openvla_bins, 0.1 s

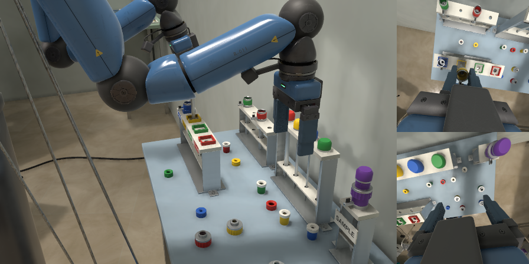R 183 10 748, 4 90 43, 24 41 -88, 94. L -17 -154 1077, 32 82 46, 24 40 -88, 29. Base. Camera 584, -4 -90 -43

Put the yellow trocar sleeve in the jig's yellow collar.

128 128 128 128 128 128 255 128 131 129 128 128 128 1 128 128 128
